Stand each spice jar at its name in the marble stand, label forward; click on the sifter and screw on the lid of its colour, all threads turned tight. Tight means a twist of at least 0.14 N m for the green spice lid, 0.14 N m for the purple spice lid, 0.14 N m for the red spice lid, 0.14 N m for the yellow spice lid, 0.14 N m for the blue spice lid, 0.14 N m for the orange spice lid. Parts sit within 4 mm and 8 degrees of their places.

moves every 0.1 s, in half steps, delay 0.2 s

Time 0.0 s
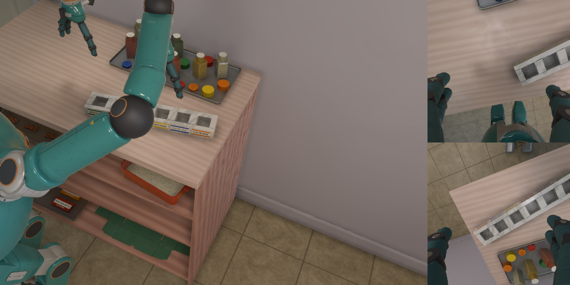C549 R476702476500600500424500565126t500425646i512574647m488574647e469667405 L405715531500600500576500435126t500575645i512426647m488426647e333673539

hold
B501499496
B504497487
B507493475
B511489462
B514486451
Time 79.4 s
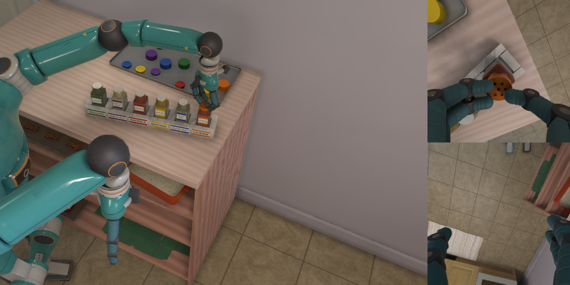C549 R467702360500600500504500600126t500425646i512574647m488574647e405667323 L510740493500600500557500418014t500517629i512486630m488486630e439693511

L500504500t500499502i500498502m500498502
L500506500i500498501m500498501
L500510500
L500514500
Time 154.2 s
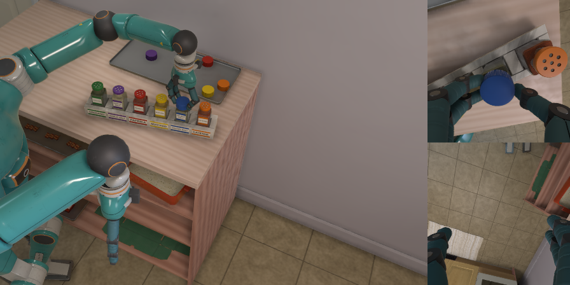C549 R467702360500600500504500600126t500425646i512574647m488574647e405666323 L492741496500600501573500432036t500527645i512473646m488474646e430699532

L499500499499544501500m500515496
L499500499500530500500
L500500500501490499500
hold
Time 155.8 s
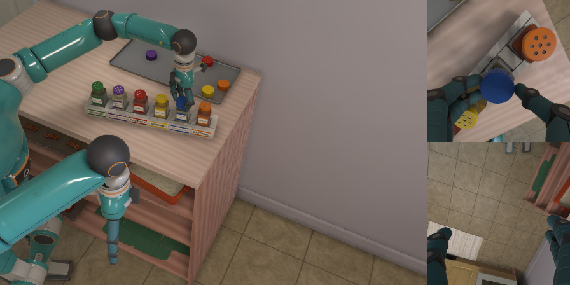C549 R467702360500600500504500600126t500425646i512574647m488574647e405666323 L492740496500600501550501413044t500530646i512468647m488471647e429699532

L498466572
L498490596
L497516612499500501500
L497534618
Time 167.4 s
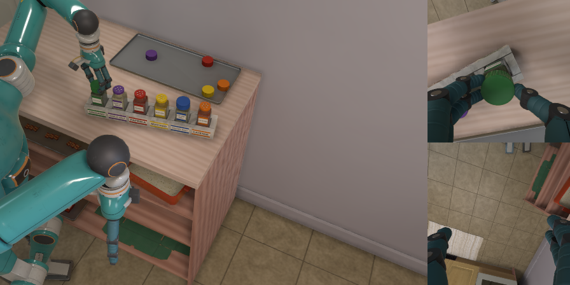C549 R466702360500600500504500600126t500425646i512574647m488574647e405667323 L421739510501600501424500565036t500527645i512474646m488474646e370693562

L500504500500480503500t500501500i500499500m500499500
L500502500500448503500t500502500i500498500m500498500
L500502500500418500500t500503500i500497500m500497500
L499502499500400500500t500503500i500496500m500496500
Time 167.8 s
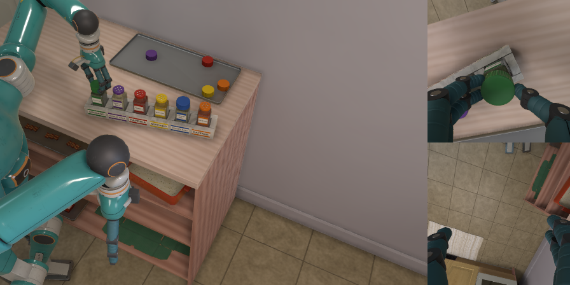C549 R466702360500600500504500600126t500425646i512574647m488574647e405667323 L421740510501600501421500562038t500528645i512473647m488473646e370693562

L500500497500394500500t500503500m500497500
L501498499500390500500
L501500501500390500500
L500500500500390500500i500499500e501502501
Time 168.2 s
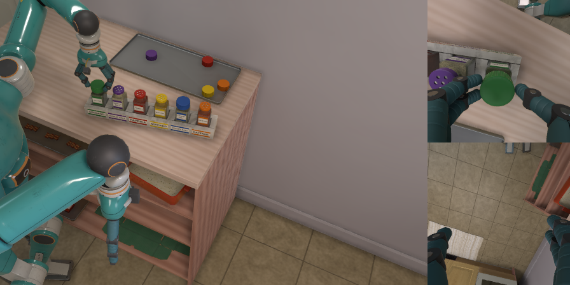C549 R466702360500600500504500600126t500425646i512574647m488574647e405667323 L421740509500600501400500497045t500531645i512469647m488469646e370693562

L500500500500392500500t500501500
L501500499500392500500
L501500499500392500500
L500500500500390500500
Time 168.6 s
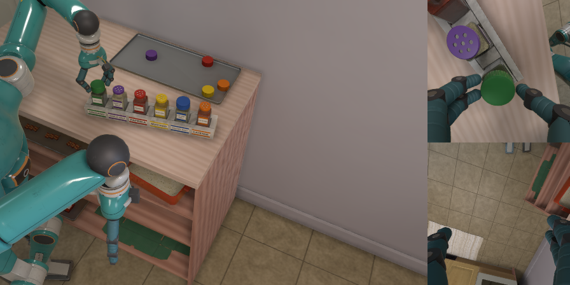C549 R466702360500600500504500600126t500425646i512574647m488574647e405666323 L421740509500600501435501424047t500532645i512468647m488469646e370692562

L500500500500390500500m500499500
L500500500500392500500
L501500501500392500500e501504501
L501500501500392500500
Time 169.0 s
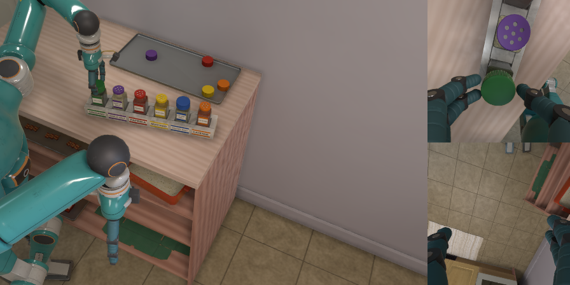C549 R466702360500600500504500600126t500425646i512574647m488574647e405666323 L421740509500600501513501401048t500533645i512468647m488469646e370691562

L500500500500392500500
L500500500500392500500
L500500500500390500500
L501500501500394500500
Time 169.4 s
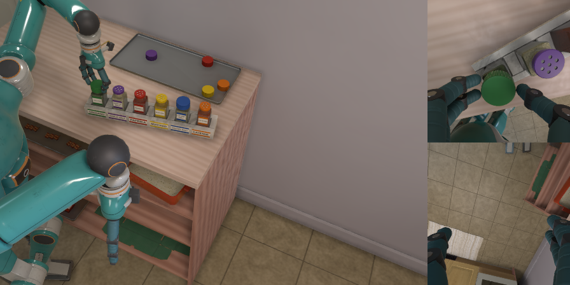C549 R467702360500600500504500600126t500425646i512574647m488574647e405666323 L421740509500600501581500442048t500533645i512468647m488468646e369692562

L501500501500410500500
L500500500500432500500
L500500500500460500500
hold
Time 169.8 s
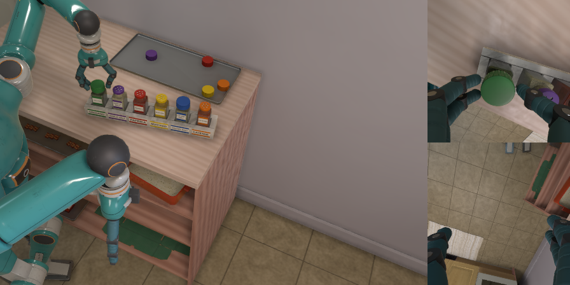C549 R467702360500600500504500600126t500425646i512574647m488574647e405666323 L422740510501600501599499515048t500533645i512468647m488468646e369690561

hold
hold
L500500500500506500500t500496500i500505500m500505500
L500500500500510500500
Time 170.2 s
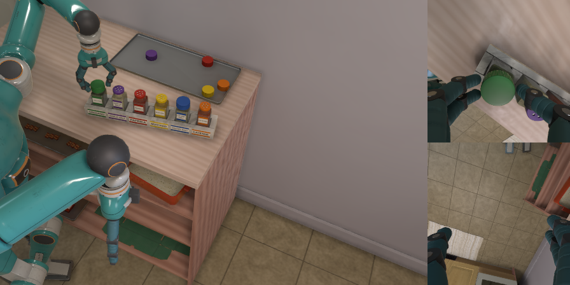C549 R467702360500600500504500600126t500425646i512574647m488574647e405666323 L422740510501600501595499532048t500533645i512468647m488468646e369690561

L499500499500512500500t500496500i500505500
L499500499500512500500t500496500i500505500m500504500
L500500500500516500500t500501500i500501500m500504500
L500502500500524500500t500499500m500501500
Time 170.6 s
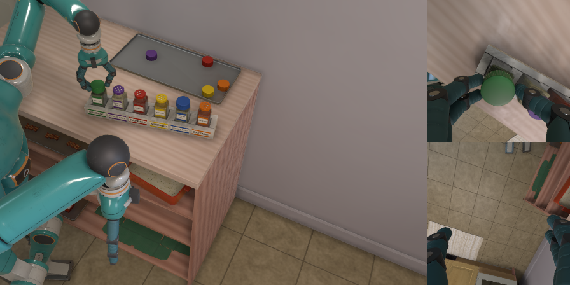C549 R466702360500600500504500600126t500425646i512574647m488574647e405666323 L421740510501600501597499526041t500530645i512472647m488472646e369690561

L500502500500540500500t500492498i500506498m500505499e506510503
L501500499500556500500t500484496i500512497m500510498
L501500499500578500500t500480493i500516495m500514496
L500500497500594500500t500482494
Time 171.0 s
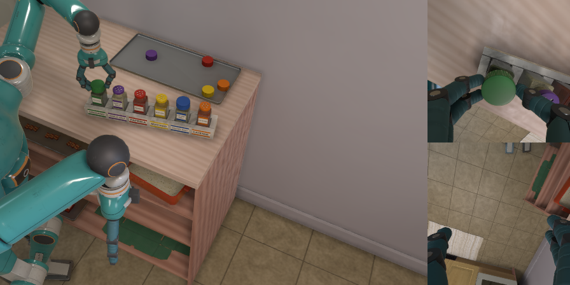C549 R466702360500600500504500600126t500425646i512574647m488574647e405667323 L421740509501600501600499506039t500529645i512473647m488473646e369691562

L500500497500602500500t500481494i500518495m500515496
L500500497500606500500t500482494
L500500497500606500500
L498500496500604500500
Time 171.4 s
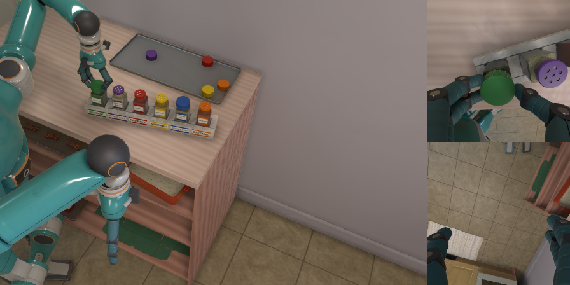C549 R466702360500600500504500600126t500425646i512574647m488574647e405667323 L421740509500600501582501443036t500527645i512473646m488474646e370692562

L497500497499604499500
L497500497499606499500
L497500497500604500500
L499500499500604500500e503508503
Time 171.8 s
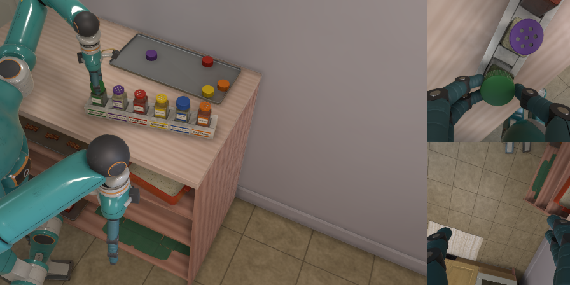C549 R467702360500600500504500600126t500425646i512574647m488574647e405667323 L421740509500600501516501401036t500527645i512473646m488474646e370692562

L497500500499606501500
L497500500499600501500
L497502500499580501500
L497500500500556500500
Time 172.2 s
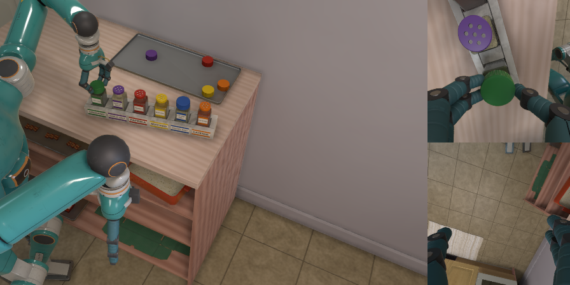C549 R467702360500600500504500600126t500425646i512574647m488574647e405667323 L421740509501600502441502419036t500527645i512473646m488474646e370693562

L497500500500546500500
L497500500499546501500
L497500500499546501500
L497500500499544501500
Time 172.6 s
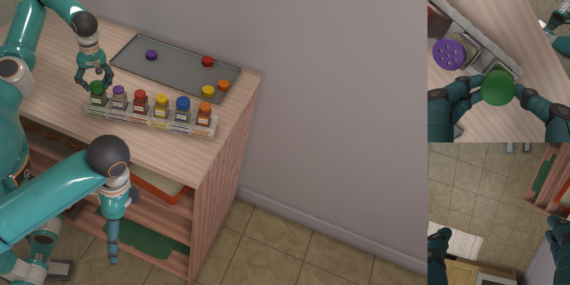C549 R467702360500600500504500600126t500425646i512574647m488574647e405667323 L420740509501600502410502457036t500527645i512473646m488474646e370693562

L497500500499544501500
L497502500500544500500
L497500500500534500500
L500500500500500500500
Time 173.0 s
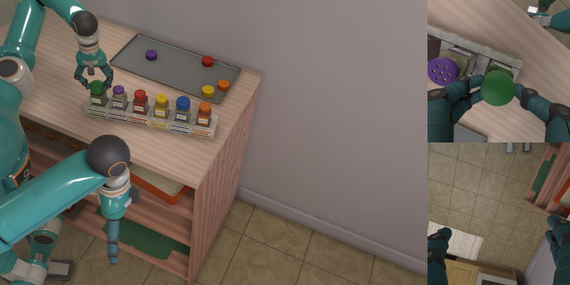C549 R467702360500600500504500600126t500425646i512574647m488574647e405667323 L420740509501600501401501490036t500527645i512473646m488474646e369693562

hold
hold
L499500499
hold
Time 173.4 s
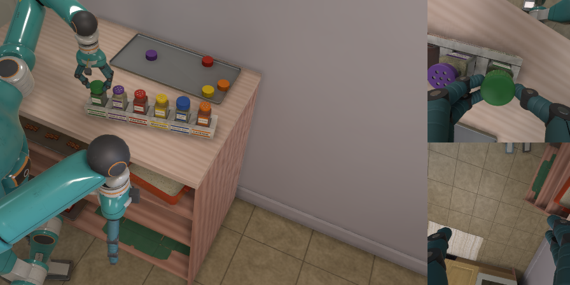C549 R467702360500600500504500600126t500425646i512574647m488574647e405667323 L420740509502600501400502497035t500527645i512473646m488475646e369692562

Lt500483495i500516496m500514496
Lt500492498i500508498m500507498
L499498499t500501500i500500501m500500501
Lt500502500i500498500m500498500
Lt500503500i500497500m500497500
L500498500t500503500i500497500m500497500
Lt500505500i500495500m500494500
L500484500i500496500
L501464501500498500500
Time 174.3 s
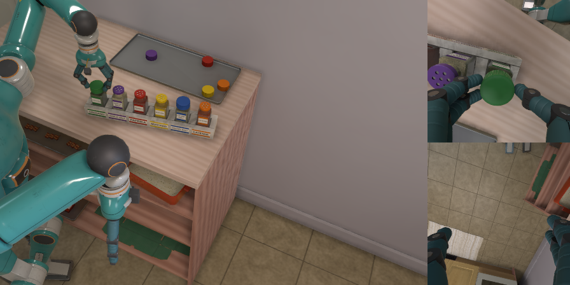C549 R466702360500600500504500600126t500425646i512574647m488574647e405667323 L420740509501600501400501498042t500530645i512470647m488471647e369692562

L514466526500476500500
L532482565500442500500
L546504595499418501500
L552522606499406501500
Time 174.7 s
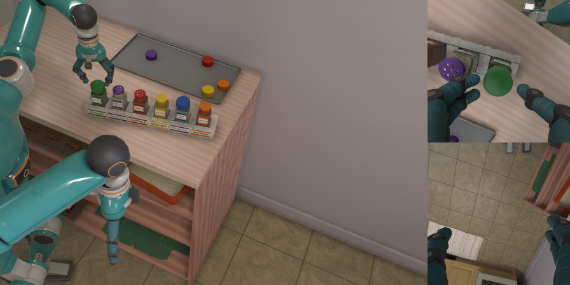C549 R467702360500600500504500600126t500425646i512574647m488574647e405667323 L421734511501600501400502490050t500534645i512466647m488466647e369692562

L555532608500402500500e489500500
L555536611501400499500
L557536613501400499500
L557536613501400501500
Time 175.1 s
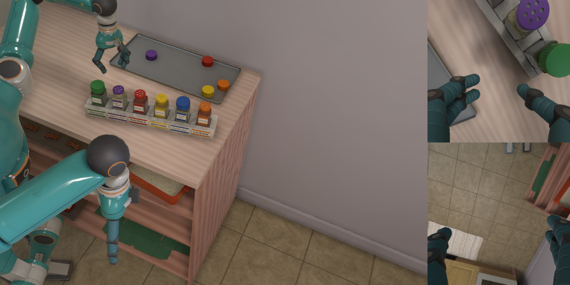C549 R466702360500600500504500600126t500425646i512574647m488574647e405667323 L432738533500600500429500430051t500534645i512466647m488466647e364691562

L556536610501400501500
L556536610501400499500
L555534608503402500500
L553534601503406500500
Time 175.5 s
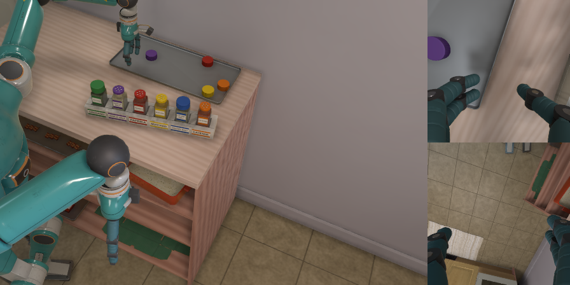C549 R466702360500600500504500600126t500425646i512574647m488574647e405667323 L444745558499600500497500400051t500534645i512466647m488466647e370692562

L546528583501424499500
L532520560501446499500
L518512533503468500500
hold
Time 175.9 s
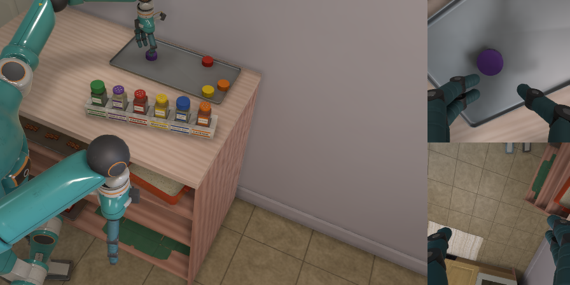C549 R467702360500600500504500600126t500425646i512574647m488574647e405667323 L454752580499600499561500420051t500534645i512466647m488466647e382697562

L501500501501498499500
hold
hold
L501504499
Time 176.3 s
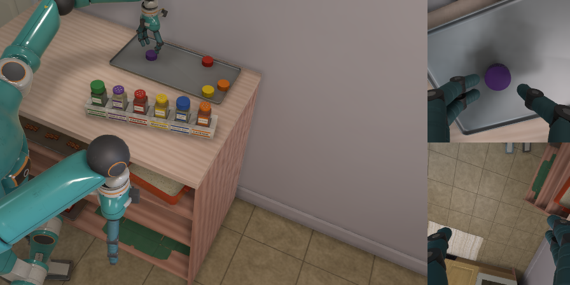C549 R466702360500600500504500600126t500425646i512574647m488574647e405667323 L456754584499600500572500430051t500534645i512466647m488466647e386699562

L501518499
L500534500
L500540500
L500536500
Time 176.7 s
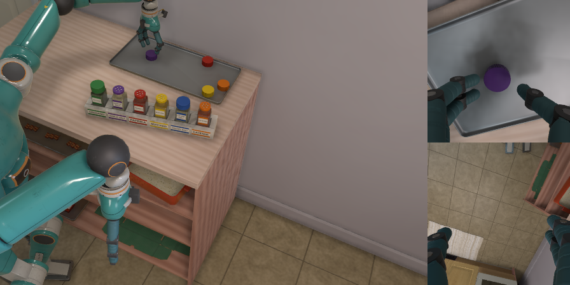C549 R466702360500600500504500600126t500425646i512574647m488574647e405667323 L456755584500600500572500430051t500534645i512466647m488466647e386699562

L500522500
hold
hold
hold
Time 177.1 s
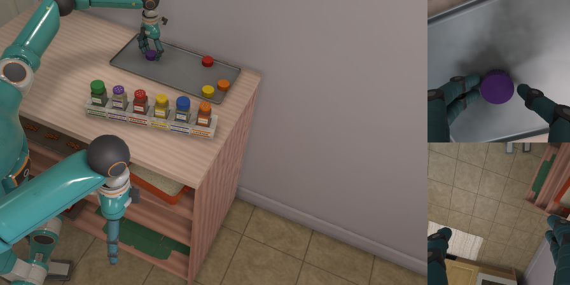C549 R467702360500600500504500600126t500425646i512574647m488574647e405667323 L456763584500600500572500430051t500534645i512466647m488466647e386700562

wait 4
Lt500496501i500505500m500505500
hold
Lt500496500i500506500m500505500
Lt500495500i500506500m500505500
Lt500494500i500506500m500505500
Lt500498500i500502500m500505500
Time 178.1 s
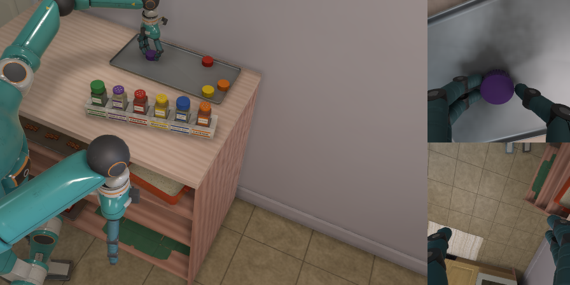C549 R467702360500600500504500600126t500425646i512574647m488574647e405667323 L456763584500600500571500430043t500530646i512470647m488470647e386700562

Li500502499m500501499
Lt500491497i500508497m500506498
Lt500483495i500513496m500511497
Lt500478492i500516495m500515496
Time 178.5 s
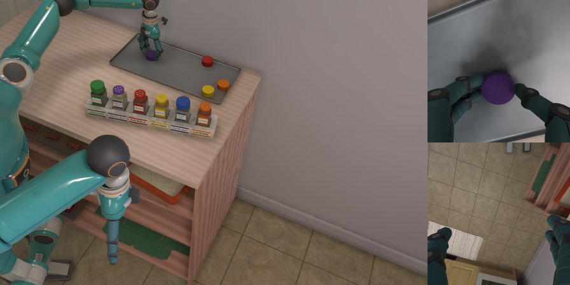C549 R466702360500600500504500600126t500425646i512574647m488574647e405667323 L456762584500600500571500430039t500529646i512473647m488473647e386700562

Lt500480493
Lt500480493
Li500516496
hold
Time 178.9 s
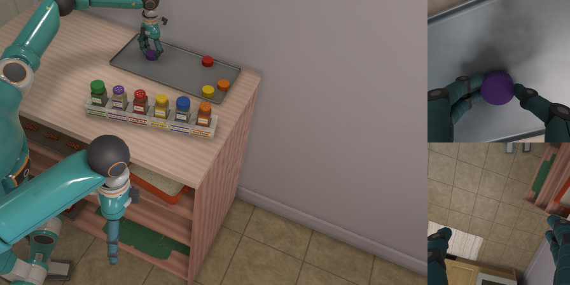C549 R466702360500600500504500600126t500425646i512574647m488574647e405667323 L456763584500600500571500430035t500527645i512474646m488474646e386700562

hold
L497482486500484500500
L490464466500466500500
L485454440500444500500
L480450419500422500500
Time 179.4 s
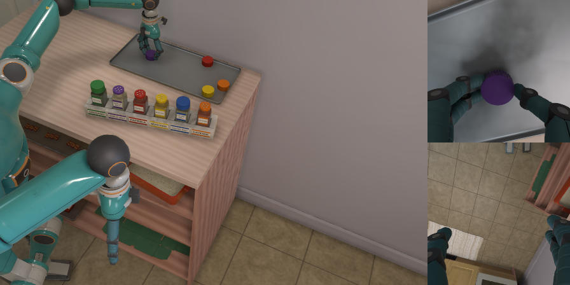C549 R467702360500600500504500600126t500425646i512574647m488574647e405667323 L456761583500600500575500434035t500527645i512474647m488474646e385699562

L477452410500412500500
L477456410499412501500
L478458409499410501500e486496501
L478462409499410501500e492498500
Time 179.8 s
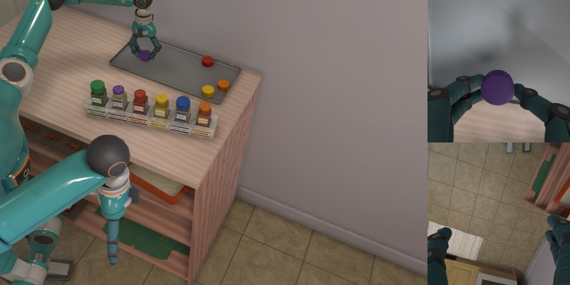C549 R466702360500600500504500600126t500425646i512574647m488574647e405666323 L452751567500600501598500481035t500527645i512474647m488474646e378694562

L478462409500410500500e497498500
L477462410499410501500
L478464409497410500500
L480466410497412500500
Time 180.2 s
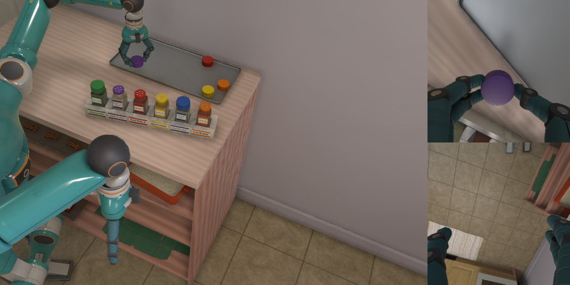C549 R467702360500600500504500600126t500425646i512574647m488574647e405667323 L447742547500600502588499547035t500527645i512474647m488474646e375693562

L480468413499414501500
L478470414499414501500
L480476413499414501500
L480482416499416501500
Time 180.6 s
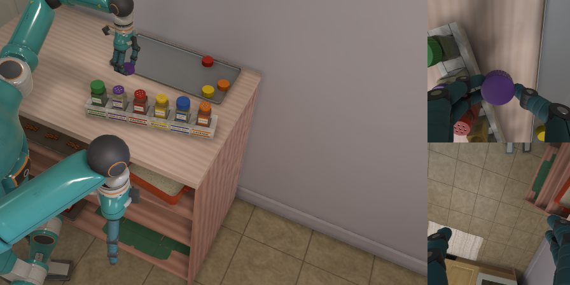C549 R466702360500600500504500600126t500425646i512574647m488574647e405667323 L443734527500600502541498591035t500527645i512474647m488474646e379693561

L485496434499434501500
L488508457500454500500
L495510479499476499500
hold
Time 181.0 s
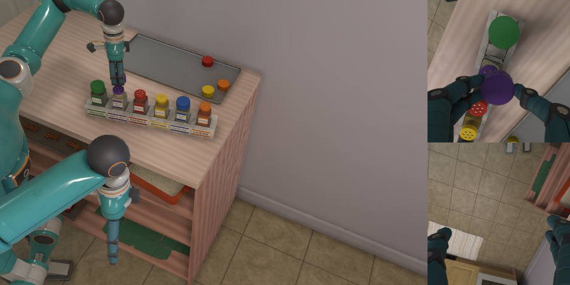C549 R467702360500600500504500600126t500425646i512574647m488574647e405667323 L439731510500600501483499599035t500527645i512474647m488474646e389695559

L499500501499498501500
hold
hold
L503504500500492500500
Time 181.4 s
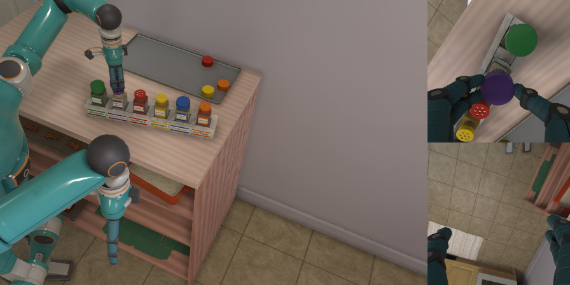C549 R466702360500600500504500600126t500425646i512574647m488574647e405667323 L438732507500600501473499596035t500527645i512474647m488474646e390695559

L503506500500482500500
L503512500500474500500
L503520500500474500500
L500524500500484500500
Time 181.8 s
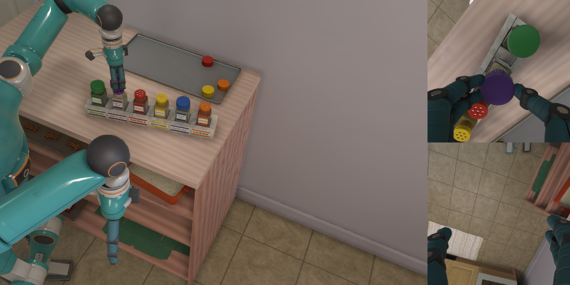C549 R466702360500600500504500600126t500425646i512574647m488574647e405667323 L439732507500600501466499594035t500527645i512474647m488474646e390695559

L499524499
L500520500
L501514501
hold
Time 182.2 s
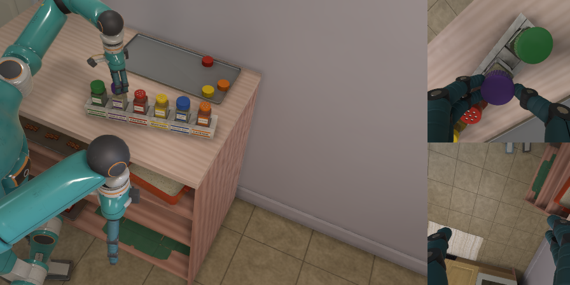C549 R466702360500600500504500600126t500425646i512574647m488574647e405667323 L439737507500600501455499589035t500527645i512474647m488474646e390696560

L500504500
L500504500
hold
L500504500500504500500
L500504500500528500500
